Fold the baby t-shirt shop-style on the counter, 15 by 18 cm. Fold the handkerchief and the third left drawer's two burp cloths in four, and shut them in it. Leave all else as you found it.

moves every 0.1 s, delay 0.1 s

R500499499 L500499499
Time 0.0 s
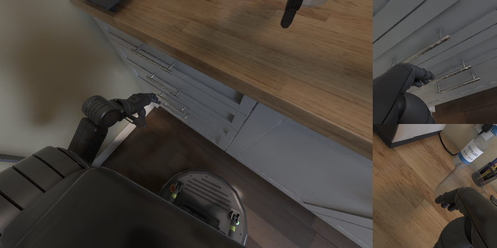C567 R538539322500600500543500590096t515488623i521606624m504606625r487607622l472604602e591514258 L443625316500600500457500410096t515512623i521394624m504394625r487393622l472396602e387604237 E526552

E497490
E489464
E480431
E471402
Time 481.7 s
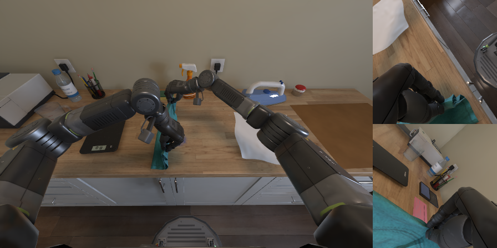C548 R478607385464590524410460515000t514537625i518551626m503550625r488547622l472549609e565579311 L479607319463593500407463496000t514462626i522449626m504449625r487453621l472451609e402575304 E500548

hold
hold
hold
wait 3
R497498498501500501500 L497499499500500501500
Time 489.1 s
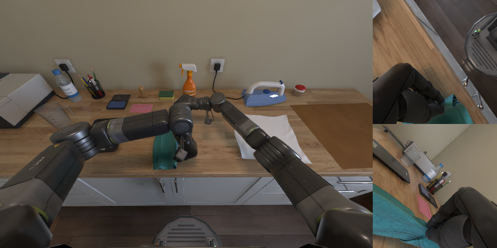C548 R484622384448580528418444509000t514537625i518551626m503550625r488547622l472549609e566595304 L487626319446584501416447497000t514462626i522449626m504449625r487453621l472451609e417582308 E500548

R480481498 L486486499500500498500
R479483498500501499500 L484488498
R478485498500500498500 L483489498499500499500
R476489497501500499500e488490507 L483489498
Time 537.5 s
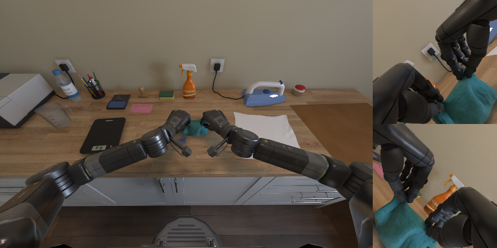C548 R517617355476580556458440568000t515541625i523553627m504555625r488547622l473549609e611591278 L498617355524580555457560432000t515459625i520446627m504449625r487453621l472451609e401605285 E500548

R499511485 L500512484
R500512485 L500512485
R500512485 L500512485
R500512485 L500512485
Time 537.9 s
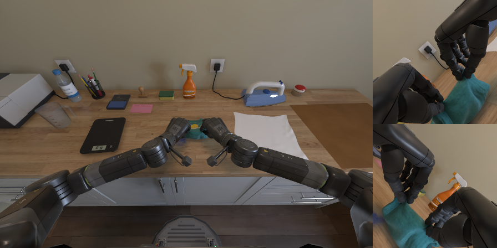C548 R517622349476580556458440568000t515541625i523553627m504555625r488547622l473549609e611595273 L498622349524580555458560432000t515459625i520446627m504449625r487453621l472451609e401608280 E500548

R500511485 L500512485
R500512485 L499512485e498506490
R499512485 L499512484e498505490
R499511484 L499511484
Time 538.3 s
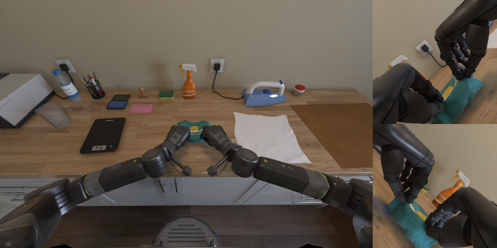C548 R517627344476580556458440568000t515541625i523553627m504555625r488547622l473549609e612598269 L498627344524580556458560432000t515459625i520446627m504449625r487453621l472451609e400611276 E500548

R500510484 L500511484
R500510485 L500509486
R500509487 L500508487
R499506489 L499507489
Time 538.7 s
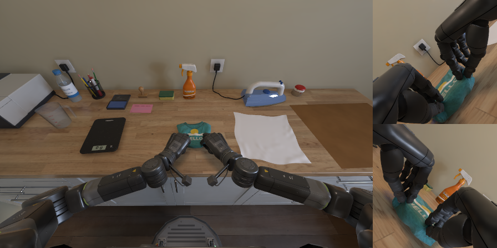C548 R517632338477580556458440568000t515541625i523553627m504555625r488547622l473549609e612600265 L498632338524580556458560432000t515459625i520446627m504449625r487453621l472451609e400614271 E500548

R500504492 L499505492
R500502496e502498500 L499502496
R500501499
hold
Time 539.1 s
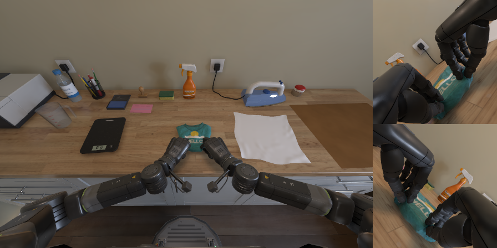C548 R517634335476580556458440568000t515541625i523553627m504555625r488547622l473549609e612600264 L498634335524580555458560432000t515459625i520446627m504449625r487453621l472451609e400615269 E500548

R499500500499500500500
hold
hold
hold
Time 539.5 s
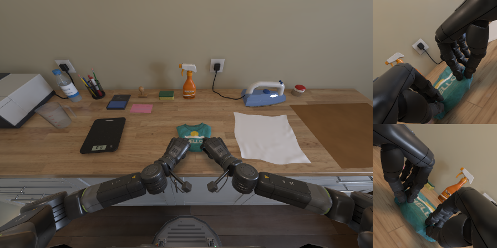C548 R517634335476580555458441568000t515541625i523553627m504555625r488547622l473549609e612600264 L498634335524580555458560432000t515459625i520446627m504449625r487453621l472451609e400615269 E500548

hold
R500499500
R500500501 L500500500
hold
L499500500
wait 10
Rt502519492i497486495m500496498r500502500l499502500 Lt502480492i500514495m500504498r500498501l500498500
Rt501506497i498498498m500503499r499509501l498508501 Lt501494496i501503498m500496499r500490501l498492501
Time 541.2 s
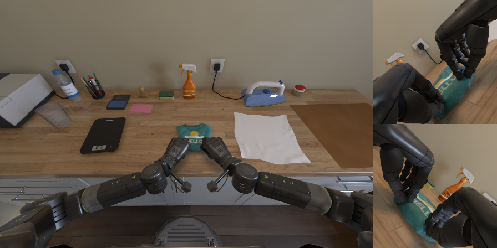C548 R517634335476580555458441568000t515541625i523553627m504555625r488547622l473549609e612600264 L498634335524580555458560432000t515459625i520446627m504449625r487453621l472451609e400615269 E500548

Rt500490499i498512500m500510500r499517501l498516501 Lt500510499i500490499m500486500r500486501l499483501
Rt500485500i499516500m500512500r500521501l500516500 Lt499516500i499485500m500485500r500485500l500482500
Rt500483500i499517498m500510500r501513499 Lt499518501i499485499m500487501r501491499
Rt500490500i500508498m500505500r501506499l501507499 L500499500t499509500i500492499m500494500r500492499l501493499
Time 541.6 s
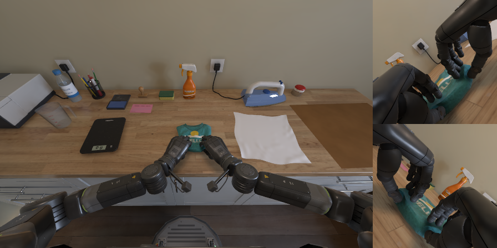C548 R517634335476580555458441568024t515528624i521567626m504567625r487568622l472566610e612600264 L498634335524580555458560432024t515473624i521433626m504433625r487436622l471432610e400615269 E500548

Rt500497500i500501499l501505499 Li500499499m500498500
Lt500499500l501499500
hold
hold
hold
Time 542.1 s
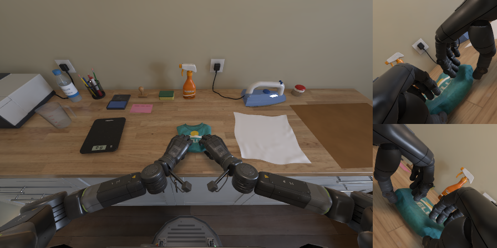C548 R517634335476580555458441568029t515525624i521568625m504569625r488569622l473571609e612600264 L498634335524580555458560432028t515475624i521432625m504431625r487431621l472429609e400615269 E500548

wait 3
R499499498 L499499498499500500500
R500498494 L499499494
R501496489499500500500 L498497489498500499500
R503494484497500500500 L497495485497500499500
R504491484495500500500 L494491485495500499500
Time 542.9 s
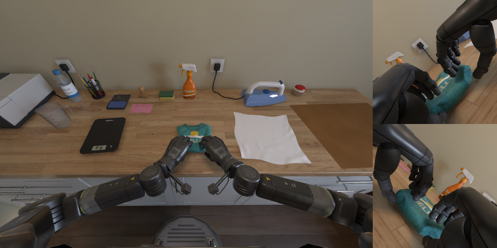C548 R518633331476581554458442570029t515525624i521568625m504569625r488569622l473571609e614599262 L497633332524581553458558431028t515475624i521432625m504431625r487431621l472429609e398615268 E500548

R506488488493500500500 L492488488492500500500e490490507
R509485493491500500500 L490485493491500500500e489486512
R511484496490500500500 L488484496490500500500
R513485499490500500500 L487485498490500500500
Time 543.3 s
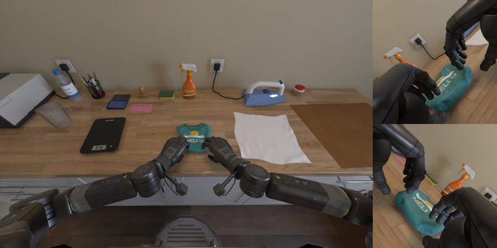C548 R521628327476587544458450576029t515525624i521568625m504569625r488569622l473571609e618592263 L493628328525587544458550424028t515475624i521432625m504431625r487431621l472429609e394610271 E500548

R513485500490500500500 L486485500490500500500
R514486502490500500500 L484486503490500500500
R516487504491500500500 L483487505490500500500
R518488506491500500500 L482488506491500500500
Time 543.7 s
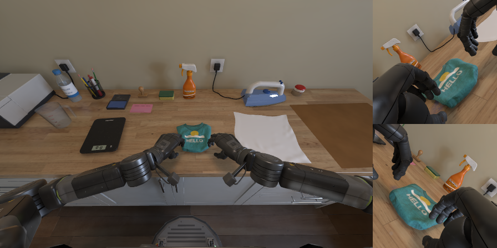C548 R527623328476592532458460582029t515525624i521568625m504569625r488569622l473571609e623583264 L487623328525592531458539418028t515475624i521432625m504431625r487431621l472429609e389602275 E500548

R519488508490500500500 L481488507491500500500
R519489509490500500500 L481489509491500500500
R518490510492500500500 L481490510491500500500
R515492509493500500500 L483492509493500500500
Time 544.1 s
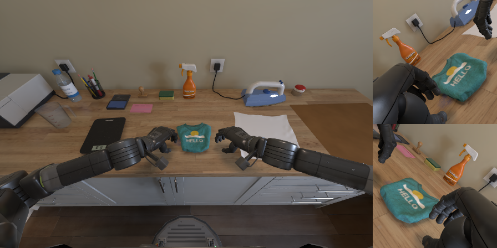C548 R535618331476595520458471586029t515525624i521568625m504569625r488569622l473571609e627573263 L480619331524595519458528414028t515475624i521432625m504431625r487431621l472429609e383594277 E500548

R511494507495500500500 L487494507495500500500
R507496504497500500500 L492496505497500500500
hold
R501499500
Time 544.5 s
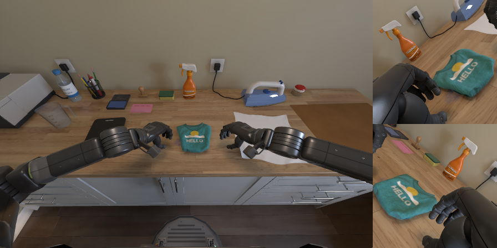C548 R538617332476596515458476588029t515525624i521568625m504569625r488569622l473571609e628570263 L476617333524596514458524412028t515475624i521432625m504431625r487431621l472429609e381590277 E500548

hold
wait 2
R500499501499498499500t500497500i500503500m500503500r500503500l500503500 L499500501500502501500t500503500i500497500m500497500r500497500l500497500
R500499503499496498500t500492500i500509500m500509500r500509500l500509500 L498499503499503502500t500509500i500491500m500492500r500491500l500491500
R501499506499495497500t500486500i500514500m500513500r500514500l500512500 L496499506499505503500t500514500i500486500m500487500r500486500l500487500
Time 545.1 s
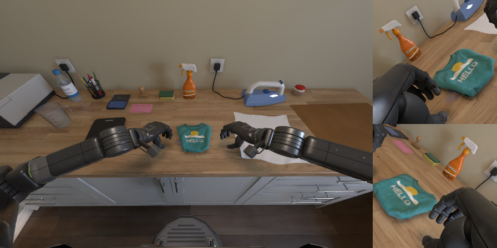C548 R538617333476596514457476587032t515523624i521570625m504570625r488570622l472573609e627569264 L476617333524596514457523413031t515476624i521430625m504430625r487430621l472428609e381589278 E500548

R502499507499494496500t500483500i500517500m500516500r500515500l500516500e499492507 L495500507499507503500t500517500i500484500m500484500r500484500l500484499e497487505
R503499509499492496500t500482500i500517500m500517500r500517500l500516498 L495499508499508504500t500518500i500483500m500483500r500483500l500485498
R503499510499491495500t500482500i500517500m500518500r500518500l500515495 L494499509498509505500t500518500i500483500m500482500r500484500l500486496
R503500510498491495500t500483499i500516499m500518500r500518500l500511495 L495500509498509505500t500517499i500486500m500482500r500484500l500487494
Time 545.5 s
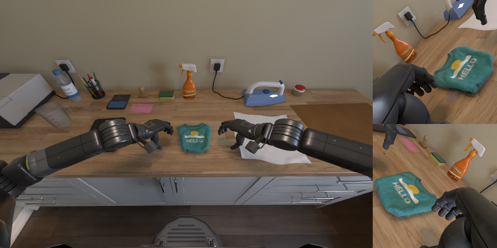C548 R540617336480597511447480583072t515503625i521591625m504591625r488590622l472593608e627567267 L475617336520597510447519417072t515496625i521410625m504410625r487409622l472408608e380584280 E500548

R503499509498491495500t500487498i500512499m500513500r500510500l500508496 L495499510499509505500t501513498i500490499m500487499r501490500l500490495
R504499509498491495500r500507499l499507496 L495499510499510505500i500493499m500493500r500492500
R503500509498490495500 L495499510499510505500t500503499
R503500510499490494500 L495500509498509505500t500501500m500499500r500497500
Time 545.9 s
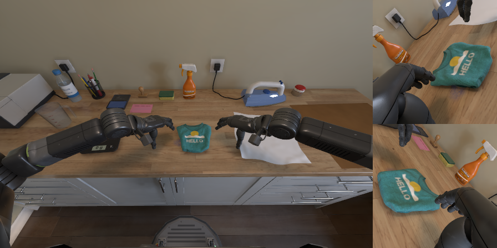C548 R541618340486599506436487576096t515488623i521606624m504606625r488605622l472602604e625566271 L472618340514599506435513425096t515512623i521395624m504394625r487395622l472396603e380581283 E500548

R503500510499491494500r500501500 L496500509498509505500
R503500509498491495500 L496500509499509505500
R503500509498491495500 L496500509499509505500
R502500509499491495500 L496500509499509505500
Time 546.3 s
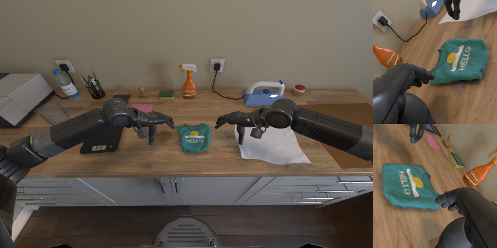C548 R543618343492600502427493568096t515487623i521606624m504606625r488607621l472601604e623565275 L471618343508600503427508432096t515513623i521394624m504394625r487393622l472396602e382579286 E500548

R502500509499491495500 L496500509499510505500
R503500509499490496500 L496501509499510504500
R504500510499490497500 L496501509499510503500
R504501510500490499500 L496501509500510501500
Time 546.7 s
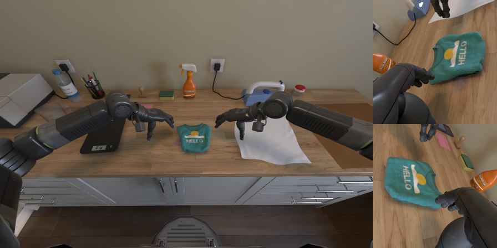C548 R544619348499600500417500556096t515487623i521606624m504606625r488607621l472601604e619566281 L469619348501600500417501444096t515512623i521394624m504394625r487393622l472396602e385577290 E500548

R504501510500489500500 L495501510500510500500
R504502509500489500500 L495501510500511500500
R504503509500489500500 L495502510500511500500
R503504509501489500500 L496503509501511500500
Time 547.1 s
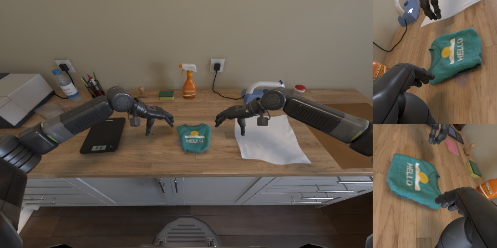C548 R546620352500600499410500543096t515487623i521606624m504606625r488607621l472601604e617567284 L467620352500600499410500457096t515512623i521394624m504394625r487393622l472396602e387577292 E500548

R504504510501489500500 L495504510501510500500
R503504509500490500500 L496505509500511500500
R503505509500490500500 L496506509500511500500
R502506509500489500500 L497506509500511500500
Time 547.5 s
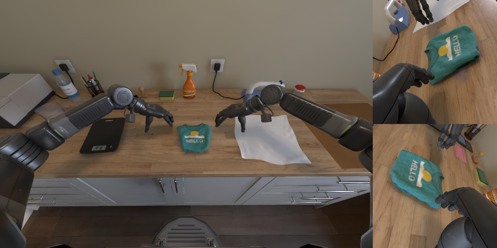C548 R548622356499600499404500529096t515487623i521606624m504606625r488607621l472601604e613569288 L465622356500600499404500472096t515512623i521394624m504394625r487393622l472396602e391578295 E500548

R503507509500489499500 L497507509500510500500
R502508508500489499500 L498508509500510500500
R501510508501490500500 L499510508501511500500
R500515508501490500500 L499515508501511500500
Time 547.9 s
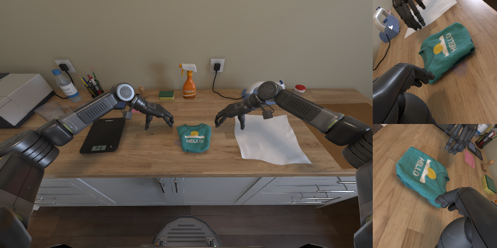C548 R549625360500600499401500514096t515487623i521606624m504606625r488607621l472601604e608572292 L465625360500600499401500486096t515512623i521394624m504394625r487393622l472396602e396580298 E500548

R500520508500490500500e483507512 L499520507500510500500
R499523506500492500500e484507511 L500523505500508500500
R499522503500494500500 L501522503500506500500
R498518500 L501518500
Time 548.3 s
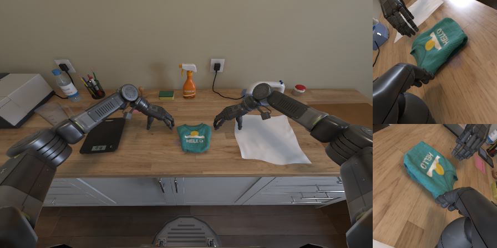C548 R549634363500600499400500502096t515487623i521606624m504606625r488607621l472601604e602575296 L465634363501600500400501499096t515512623i521394624m504394625r487393622l472396602e402583300 E500548

R498512498 L501513499
R499506498 L500506498
hold
L500499499
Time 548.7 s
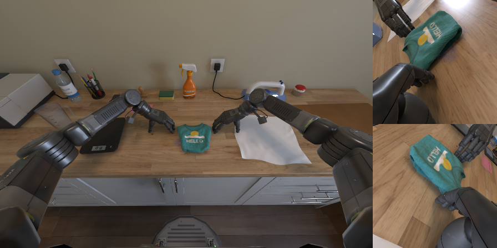C548 R548639363500600499400500500096t515487623i521606624m504606625r488607621l472602604e601577296 L465638363501600499400501501096t515512623i521394624m504394625r488393622l472396602e403585300 E500548

hold
hold
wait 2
R499498498 L500498498
hold
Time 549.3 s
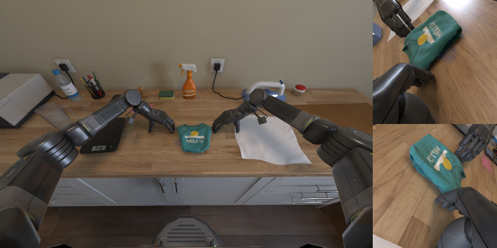C548 R548639363500600499400500500096t515487623i521606624m504606625r488607621l472602604e601577296 L465638363501600500400501501096t515512623i521394624m504394625r487393622l472396602e403585300 E500548

R500498499
hold
hold
hold
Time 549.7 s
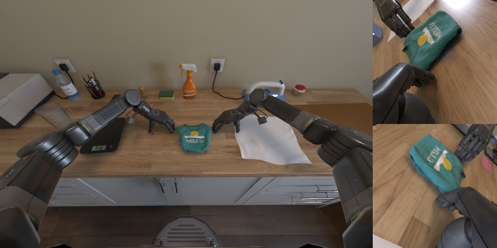C548 R548638363500600499400500500096t515487623i521606624m504606625r488607621l472602603e601576296 L465638363501600500400501500096t515512623i521394624m504394625r487393622l472396602e403585300 E500548

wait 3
R498499499 L502499499
R496499499 L504499499
R493499499 L506499499
R491498498 L508499499e503496503
R490498498 L510499499e505497504
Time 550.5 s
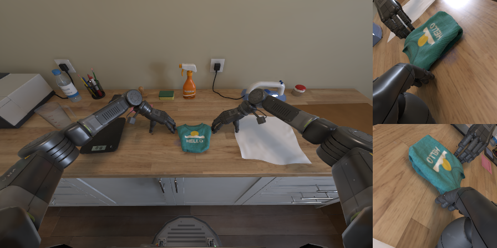C548 R547638363500600500400500500096t515487623i521606624m504606625r488607621l472602603e600577297 L466638363501600499400501500096t515512623i521394624m504394625r487393622l472396602e403585300 E500548

R489498499 L511498499501500501500
R489499499501500500500 L511498499
R488499499 L511498499
R489499499 L510499499
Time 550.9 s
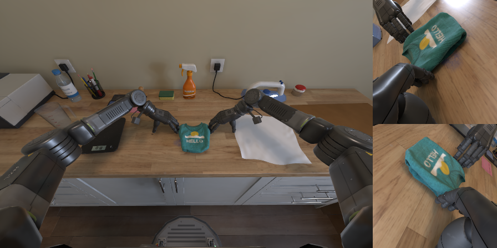C548 R542638363500600500400500500096t515487623i521606624m504606625r488607621l472603603e599577298 L471638363500600500400500500096t515512623i521394624m504394625r487393622l472396602e406584302 E500548

R490499499 L509499499
R492499499 L507499499
R494498499 L505499499
hold
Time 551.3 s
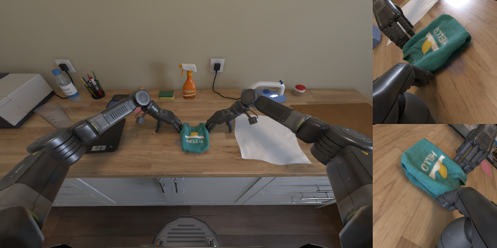C548 R538638363500600500400500500096t515487623i521606624m504606625r488607621l472603603e597577299 L475638363500600500400500500096t515512623i521394624m504394625r487393622l472396602e408584303 E500548

hold
hold
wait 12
R501499499 L498499499
R503499499 L497499499
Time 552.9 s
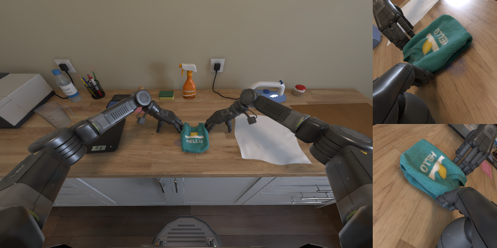C548 R538638363500600500400500500096t515487623i521606624m504606625r488607621l472603603e597577299 L475638363500600500400500500096t515512623i521394624m504394625r487393622l472396602e408584303 E500548

R505499498 L494498498
R506499498 L493498498
R508498499 L491498499
R509498499 L490499499
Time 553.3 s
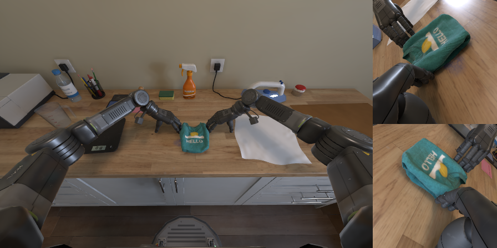C548 R541638363500600500400500500096t515487623i521606624m504606625r488607621l472603603e598577298 L472638363500600500400500501096t515512623i521394624m504394625r487393622l472396602e406584302 E500548

R510498499 L489499499
R509499499500500499500 L490498499
R510499499 L490498499
R510499499 L490498499
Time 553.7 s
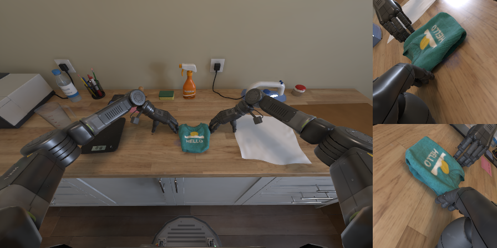C548 R545638363500600500400500500096t515487623i521606624m504606625r488607621l472603603e600577297 L468638363500600500400500500096t515512623i521394624m504394625r488393622l472396602e404584301 E500548

R509498499 L490498499
R508498499 L492498499
R506499499 L493499499
R504499499 L495499499
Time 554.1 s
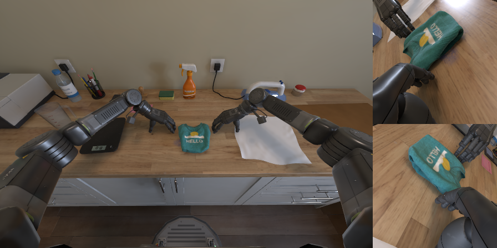C548 R548638363501600500400501500096t515487623i521606624m504606625r488607621l472603603e601577296 L465638363500600500400500500096t515512623i521394624m504394625r488393622l472396602e402584300 E500548

hold
hold
L499499499
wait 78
R500492498500503500500t500510502i500493501m500496500r500495500l500497502 L499493498500498499500t500495501i500503501m500504500r500504500l500503502
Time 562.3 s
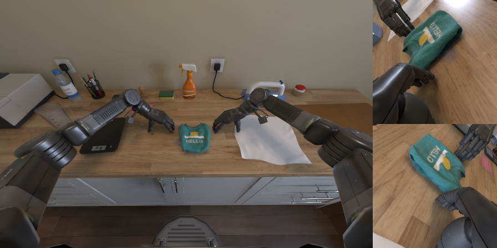C548 R549638363501600500400501500096t515487623i521606624m504606625r488607621l472603603e601577296 L464638363500600500400500500096t515512623i521394624m504394625r487393622l472396602e402584300 E500548

R501484498500505500500t500515502i500487501m500491500r500490500l500492504e508490497 L498486498500495499500t500490501i500509501m500510500r500510500l500507504
R501475498500508500500t500516501i500486501m500488500r500487500l500490505 L496477498500492500500t500486501i500511501m500512500r500512500l500509505
R501471497500511500500t500512500i500488500m500488500r500488500l500490504 L495472497500490500500t500488501i500512500m500512500r500511500l500509504
R500472496500514501500t500510500i500488500m500488500r500487500l500489502 L495472496500488499500i500511499m500512500r500512500l501510503e484487495
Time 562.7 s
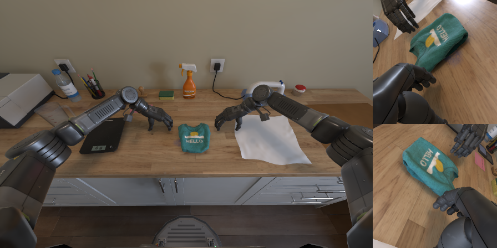C548 R549630362501600500401501511072t515505625i521590626m504594625r488593621l472592608e606572294 L463630363500600500400500491078t515499626i521407626m504406625r488406622l472405607e397581298 E500548

R500477495500515501500t500512500i500489500m500488500r500488500l501489501 L496477495500487499500i500511500m500512500r500512500l501508502
R499483495500515500500t500513500i500489500m500488500r500488500l500488500 L497483495500486500500t500499498i500512500m500512500r500512500l500511501
R498486494500515500500t500511500i500489500m500488500r500488500l500490500 L497487495500486500500t500493499i500513500m500512500r500512500l500513500
R496488494500516500500t500503500i500495500m500489500r500494500l500496500 L497489495500486500500t500490500i500511500m500511500r500511500l500512500
